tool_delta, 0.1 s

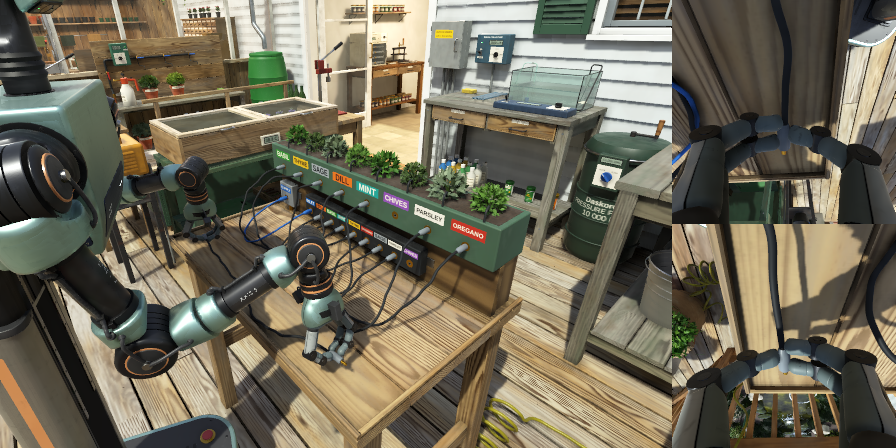R -19 586 556, 17 98 -14, 69 -2 72, 5, tips 0 -12 130, 12 8 131, -12 12 132. L -412 587 1035, -7 98 17, -88 2 -48, 5, tips 0 12 130, 12 -9 130, -12 -11 131. Base. Camera 629, -1 47 89, 100 3 0

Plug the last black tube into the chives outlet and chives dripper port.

R498500494499500500495t500519486i500485490m500482489 L501493495502501500495t500482487i500515491m500517490 B500500500
